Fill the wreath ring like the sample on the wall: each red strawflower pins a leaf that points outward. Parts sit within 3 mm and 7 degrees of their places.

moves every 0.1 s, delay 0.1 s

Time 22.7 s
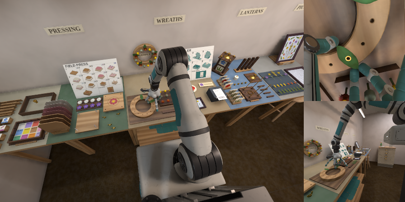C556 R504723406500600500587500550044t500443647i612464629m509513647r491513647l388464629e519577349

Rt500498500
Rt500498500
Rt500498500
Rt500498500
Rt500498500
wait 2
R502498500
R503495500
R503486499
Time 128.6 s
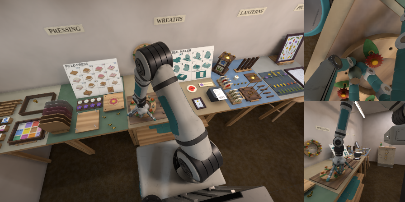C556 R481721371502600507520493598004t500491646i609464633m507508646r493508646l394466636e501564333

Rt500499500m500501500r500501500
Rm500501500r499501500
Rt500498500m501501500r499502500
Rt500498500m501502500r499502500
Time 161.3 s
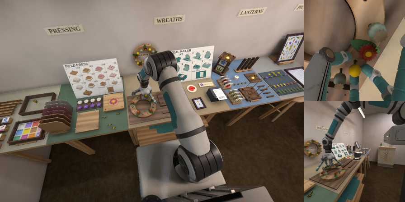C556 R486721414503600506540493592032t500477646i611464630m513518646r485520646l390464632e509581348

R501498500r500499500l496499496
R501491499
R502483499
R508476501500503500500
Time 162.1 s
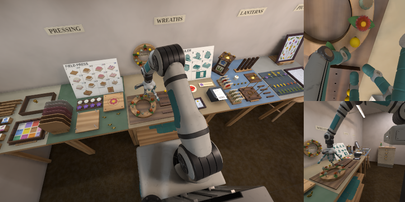C556 R500708418504600505563494578032t500476646i612464630m514519646r485520646l389464631e518573347

R555498517498536501500
R551501515499534502500
R545503513499528502500
R536506509499520502500
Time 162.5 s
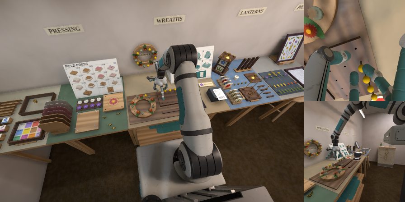C556 R521708425502600500593498538032t500476646i612464630m514519646r485520646l389464631e530576351

R526508506500513502500
R515507504500506501500
R507506501500503500500
R502503500
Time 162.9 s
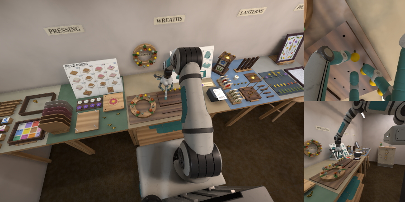C556 R529712427500600499597500525032t500476646i612464630m514519646r485520646l389464631e534580353

hold
hold
hold
R501510498
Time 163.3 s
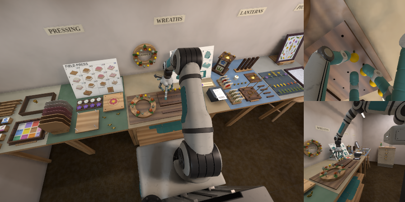C556 R529712427500600500597500525032t500476646i612464630m514519646r485520646l389464631e534580353

R500519498
R500520498
R500516498
R501511498
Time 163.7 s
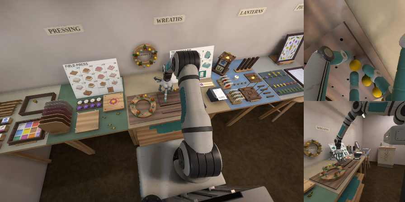C556 R529721427500600500597500525032t500476646i612464630m514519646r485520646l389464631e534585355

R501507498
R500503499
hold
hold
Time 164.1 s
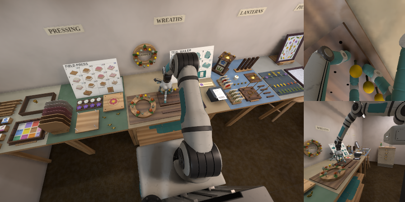C556 R529723427500600500597500525032t500476646i612464630m514519646r485520646l389464631e534587355

R501499499
Rt500501500m499499500r501499500l498499498
Rt500505500m497496500r503496500
Rt500508500m495493500r505494500
Rt500510500m494491500r506492500
Rt500508500r505493500
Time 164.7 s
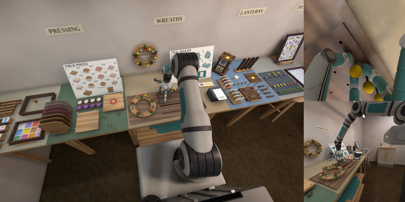C556 R529723427500600500597500525019t500483646i612464630m510514647r489515647l389464631e534587355

Rt500502499i499500501m499498499r502498499l500500499
Rt500501500i500500499m499499500r501499500l498499498
Rt500503500m498498500r502497500l498499498
Rt500501499i499500500m499499499r501499499
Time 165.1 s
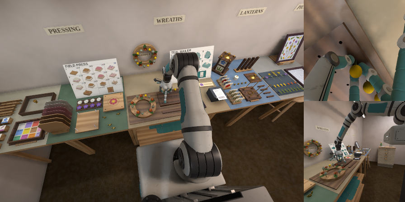C556 R529723427500600500597500525009t500488646i610464632m507510647r492511647l389464630e534587356

Rt500502499i500500499m498498499r501498499l501500500
Rt500501501i504499497m499498500r502498500l499500499
Rt500501500i504499496m499499500r501499500l500500499
Ri503499497l499500499
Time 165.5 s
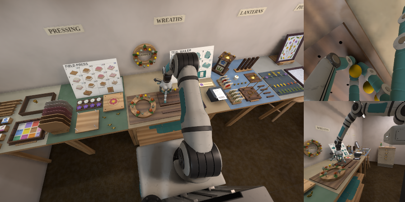C556 R529723427500600500597500525007t500489646i609465633m507509647r493509647l391465632e534587356

Rt500499500i504499496m499500500r501500500l497499497
R501498499t500502500i503499497m498499499r502499499l497499497
R501495499i502499498l498499498
R501491498
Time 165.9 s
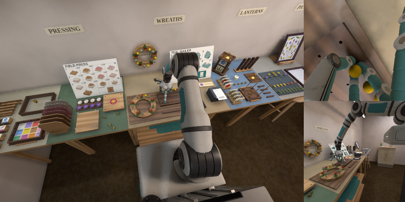C556 R529722427500600500597500525006t500490646i608465634m507509646r493509646l392465633e534586355

R501486499t500499500i505498496m499500500r501500500l496499496
R501482499t500501499i504499497m498499499r501499499l497499497
R500480499i502499498l498499498
R498479497500500499500i499500501
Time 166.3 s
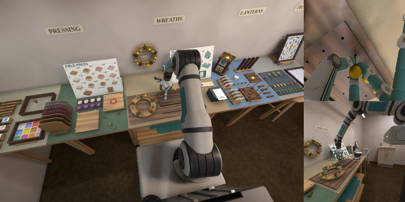C556 R529715426500600500597500525005t500490646i611464631m507508646r493508646l392465634e534581353

R490485486500502498500l499500499
R480493473500504498500
R469497462501507498500
R464498455501509498500
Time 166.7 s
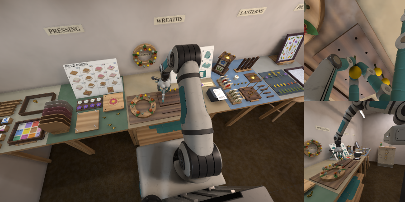C556 R520711416503600501598497519005t500491646i609464633m507508646r493508646l394466636e528572348

R465499455500509498500i499500500
R469500459499508499500
R475501468500506499500
R483501478500504498500i498501502
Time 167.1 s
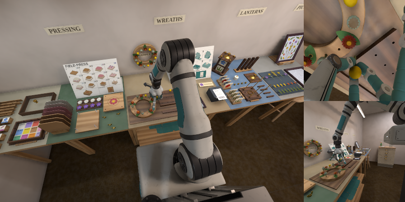C556 R506711399506600501600494507005t500491646i608465633m507508646r493508646l395466636e519565342

R490501486499502499500
R495501492
hold
hold
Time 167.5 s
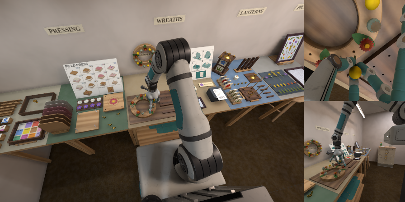C556 R503712395507600500600493505005t500491646i606465635m507508646r493508646l395466636e517565341

hold
hold
R501503499
R500507498
R500509498
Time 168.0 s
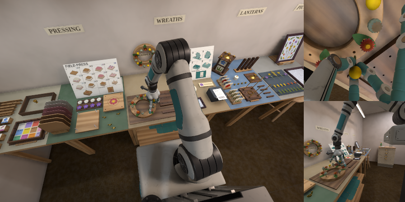C556 R503714394507600500600493505005t500491646i606465635m507508646r493508646l395466636e516566342

R500507499501501500500
R501505500
R501504499
R501502499
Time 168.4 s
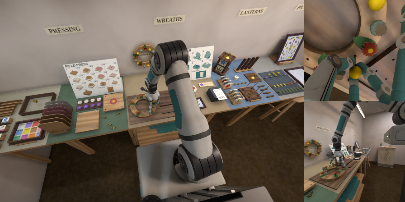C556 R503717394507600500600493504005t500491646i606465635m507508646r493508646l395466636e516568343

hold
hold
R502503500
R502507500
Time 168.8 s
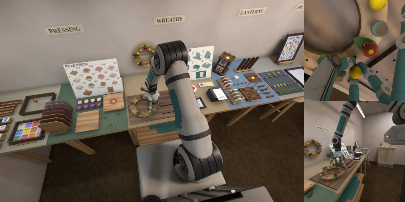C556 R503718395507600500600493504005t500491646i606465635m507508646r493508646l395466636e516569343

R501507500
R501505499
R501503498
hold
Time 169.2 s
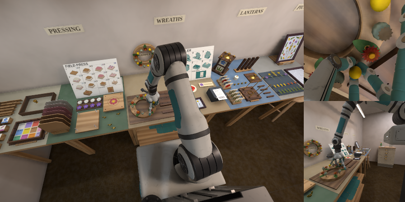C556 R503721395507600500600493504005t500491646i606465635m507508646r493508646l395466636e515571344

hold
Rl498499498
Rm499500500r501500500l499500499
Rt500499500m500501500r500501500l499500500
Rm501501500r499501500
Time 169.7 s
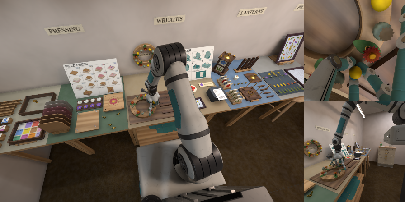C556 R503721394507600500600493504005t500491645i606465635m507509647r493509646l396467637e515571344

Rt500498500
Rt500497500i501500499m501502500r499502500l498499498
Rt500493500i504499497m503505500r497505500l495498496
Rt500490501i505498495m505508500r495508500l494498495
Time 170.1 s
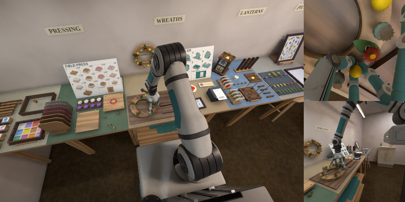C556 R503721394507600500600493504014t500485645i608465633m509512646r491512646l392465633e515571344

Rt500489501i505498495m506509500r494509500l495498495
Rr496506501l497499497
Ri504499496r498504501
Ri504499496l496499496
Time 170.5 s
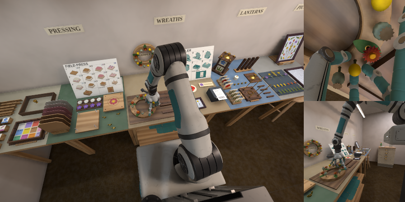C556 R503721394507600500600493504032t500476646i608465633m514519646r486519647l390464632e515571344

R501498500
R501491500
R502482500500499500500l498499498
R508476504500494500500
R515474512500487500500i504499496
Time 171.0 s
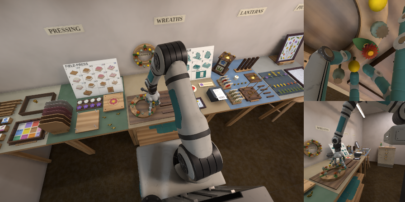C556 R503716395507600500600493506032t500476646i608465634m514519646r486519647l390464632e517566342

R524483521500476501500l496499496
R531493528499466501500
R533498529499462501500
R531500526499461501500
